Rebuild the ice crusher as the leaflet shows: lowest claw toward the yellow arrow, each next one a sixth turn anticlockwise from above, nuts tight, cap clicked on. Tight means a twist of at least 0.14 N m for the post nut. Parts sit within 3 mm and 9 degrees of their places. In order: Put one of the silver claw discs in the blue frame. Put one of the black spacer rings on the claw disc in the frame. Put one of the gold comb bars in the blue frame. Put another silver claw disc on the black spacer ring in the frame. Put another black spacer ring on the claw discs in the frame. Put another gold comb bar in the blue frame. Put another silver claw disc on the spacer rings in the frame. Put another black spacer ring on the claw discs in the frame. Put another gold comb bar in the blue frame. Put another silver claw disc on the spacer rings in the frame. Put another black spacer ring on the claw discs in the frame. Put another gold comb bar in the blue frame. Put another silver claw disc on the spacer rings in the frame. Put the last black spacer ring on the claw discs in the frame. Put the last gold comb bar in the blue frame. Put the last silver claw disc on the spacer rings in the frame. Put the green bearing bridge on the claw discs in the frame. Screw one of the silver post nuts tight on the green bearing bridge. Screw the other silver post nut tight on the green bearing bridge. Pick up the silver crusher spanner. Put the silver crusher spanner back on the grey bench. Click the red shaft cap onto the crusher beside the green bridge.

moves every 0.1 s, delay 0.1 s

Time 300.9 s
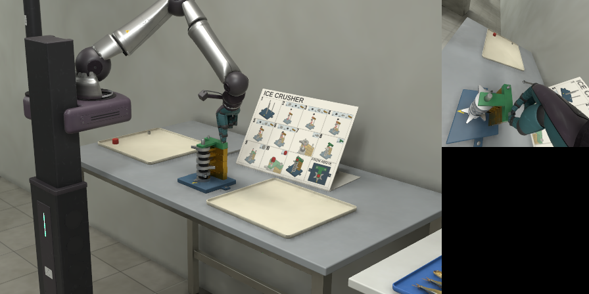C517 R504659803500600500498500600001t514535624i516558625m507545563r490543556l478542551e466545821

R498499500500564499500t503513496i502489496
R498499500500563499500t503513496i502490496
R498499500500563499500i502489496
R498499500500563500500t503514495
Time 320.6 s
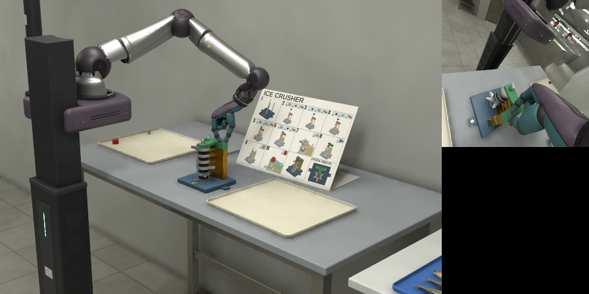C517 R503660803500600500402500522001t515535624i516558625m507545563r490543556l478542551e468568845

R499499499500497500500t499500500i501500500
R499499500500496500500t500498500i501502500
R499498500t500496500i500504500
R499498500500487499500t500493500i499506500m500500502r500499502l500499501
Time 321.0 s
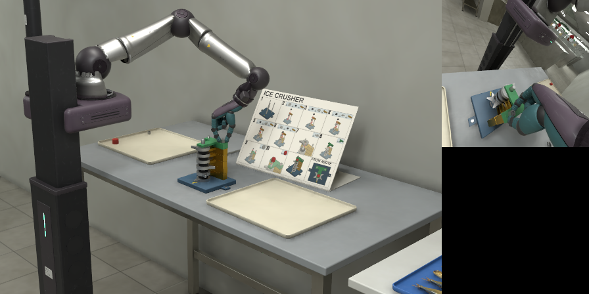C517 R503659803500600500402499519005t515533624i517560625m507545563r490543556l478542551e467568846

R499497499500467499500m500499507r500497503l501497503
R498497500500449500500t500496500m500498507r500498506l500499504e477499530
R498497500500439500500m500500505r500499504l500499503
R498497500500436500500i499501500m500501504r500500503l500501504
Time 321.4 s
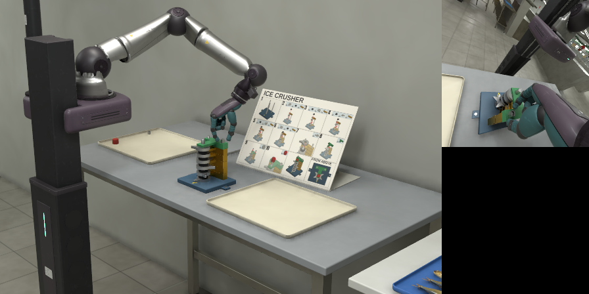C517 R503659803500600501409501459012t515527624i516566625m507544570r490540561l478540555e461567854

R499497499499436500500r500500502l501499504
R499498499499436500500r500500502l501499504
R499499499499436500500m499500502r500500502
R499499499499435500500r500500502
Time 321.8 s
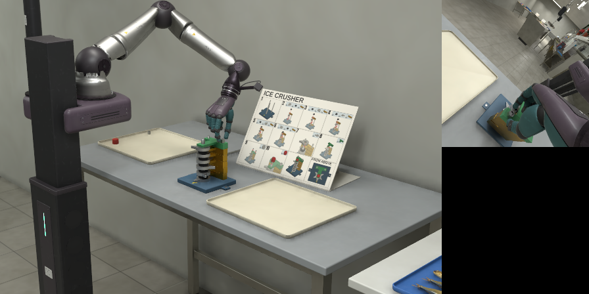C517 R503658803500600501455501411013t515527624i515567625m507544572r490540564l479539559e446560864

R499499499499435500500r500500502
R499500499500435500500m500499501
R500500499500436500500
R500500499500436499500
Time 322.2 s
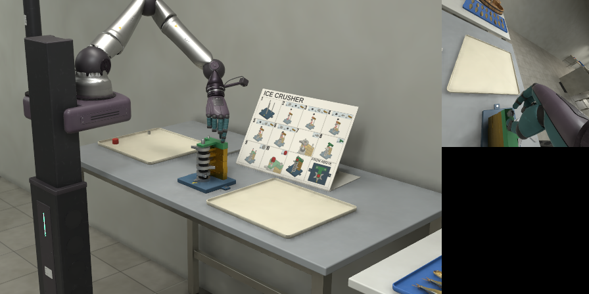C517 R503658803499600500541501409013t515527624i515567625m506543574r490540565l479539559e436548863

R500499498500436499500
R499499498500435499500
R500499499500435499500e528459418
R500499500501437499500e529468412
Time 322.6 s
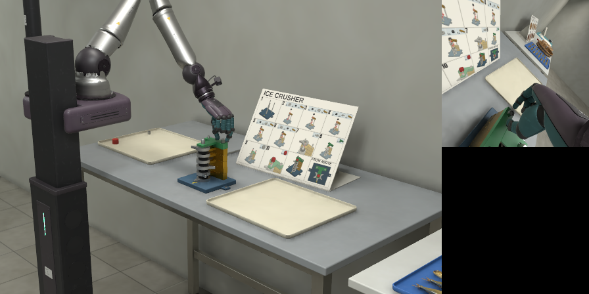C517 R503659803499600499590501456013t515527624i515567625m506543574r490540565l479539559e441532842

R500499501502439499500
R500498500502440499500e522488423
R500498500502441499500
R499499500501441500500
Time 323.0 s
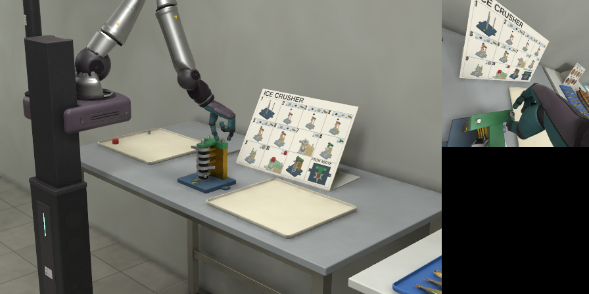C517 R504658803501600499596500529013t515527624i515567625m506543574r490540565l479539559e449527816

R499499499501440501500
R498500498501438501500
R497500498501437501500
R497500498500436501500
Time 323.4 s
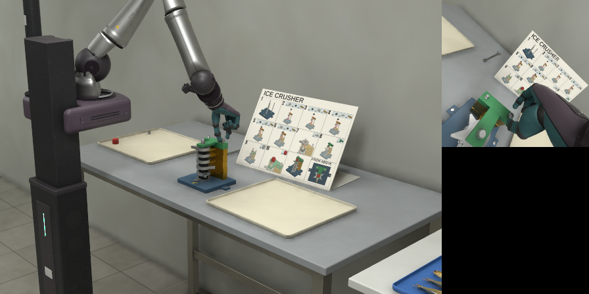C517 R504658804501600500550500586013t515527624i515567625m506543574r490540565l479539559e457532806

R498500498500436501500
R498501498500440501500
R499503498500455501500
R499504498500473501500
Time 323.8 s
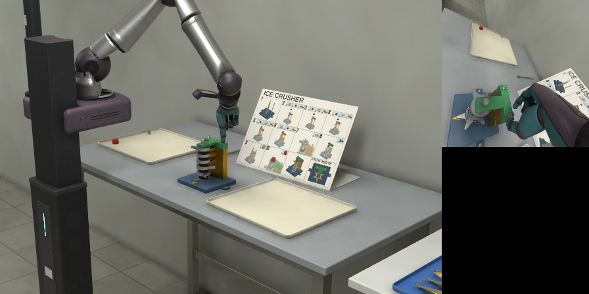C517 R504659803501600500481500598013t515527624i515567625m506543574r490540565l479539559e464540806

R499503499500488500500
hold
R499500500500499500500
hold
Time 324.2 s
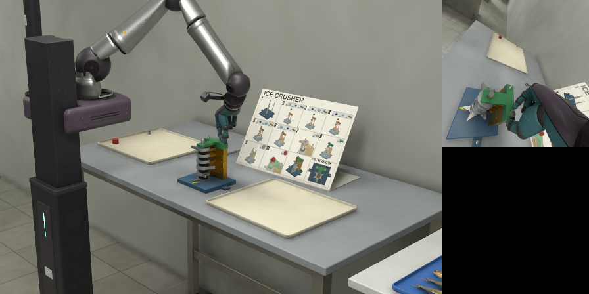C517 R503659803500600500470500595013t515527624i515567625m506543574r490540565l479539559e466542807

hold
Rt500505500i500496500
hold
Ri500496500
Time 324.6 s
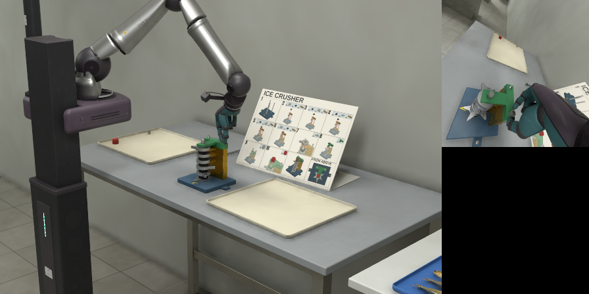C517 R504660803500600500470500595008t515530624i515564625m506543574r490540565l479539559e466542807

Rt500504500i501496500
Rt500504500i501496500
Ri501496500
Rt500504499i500496499
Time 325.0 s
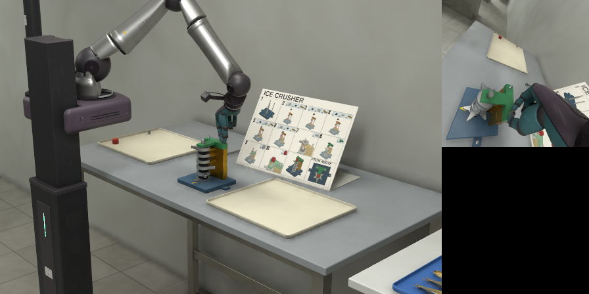C517 R504659803500600500470500595002t515535624i516559625m506543574r490540565l479539559e466542807

Rt501513495i501487495m500500498r500501498l500500498
Rt502523491i503479491m500500497r500500497
Rt503523490i504479490m500500497l501500497
Rt503524489i504477489m500500497r500500497
Rt503525489m500500497r500500497l501501497
Ri504476489m500500497
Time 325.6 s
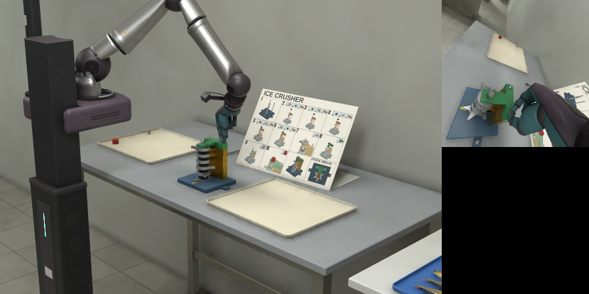C517 R504660803500600500470500595000t514536623i519558625m506543570r491540561l479539556e466542807

Rt504525489i502476488m500500497r500500497l500500498
R498499500500505500500i502477489m500500497l500500498
R499499500500524500500t506524490i504478490m500500497r499501497l500500498
R499499500500544500500t506523491i504480491m500500497l500501498
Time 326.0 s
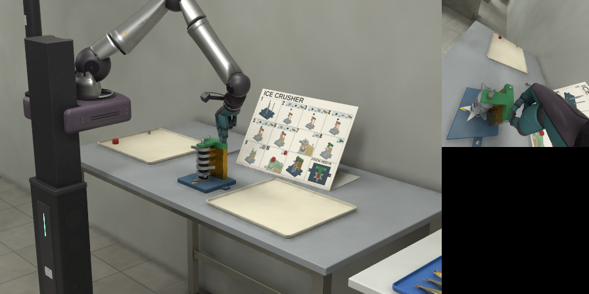C517 R503660803500600500474500596000t514536623i516558624m506543566r491540559l479540553e465541807

R499499500500558499500t505522491i504481492
R499499500500563499500t504521491m500501498r500501499l500501499
R498499500500564499500t504520492i502482492l500501499
R498499501500563500500m500501499r500502499
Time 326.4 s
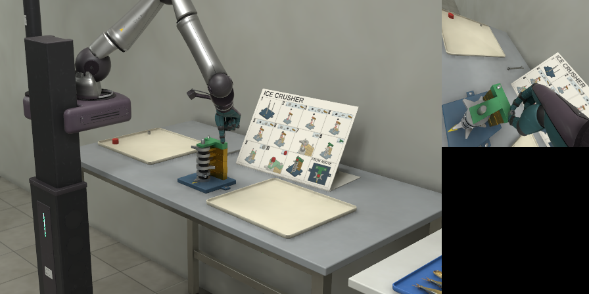C517 R504660803500600500541500591000t513536623i523556624m506544564r490541557l478541552e458533806

R498498501500560500500t508520492
R498499500500557500500t509520492i499484493
R498499500500553500500t509521492
R498499500500551500500
